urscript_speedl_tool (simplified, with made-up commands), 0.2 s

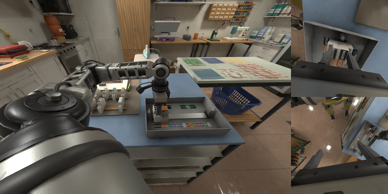R 206 -17 43, 0 100 0, -67 0 74, 110. L 59 351 339, 1 100 0, -4 0 100, 44. Base. Head 48 39. Camera 426, 0 63 78, 100 0 0

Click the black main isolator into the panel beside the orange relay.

right: speedl(in_tool([0.000, 0.000, 0.000, 0.00, 0.00, 0.00]), a=5)
right: rq_move(0)
left: speedl(in_tool([0.000, 0.000, 0.000, 0.01, -0.04, 0.01]), a=5)
left: rq_move(176)
set_base([0.000, 0.000, 0.00])
set_head([0.00, 0.00])
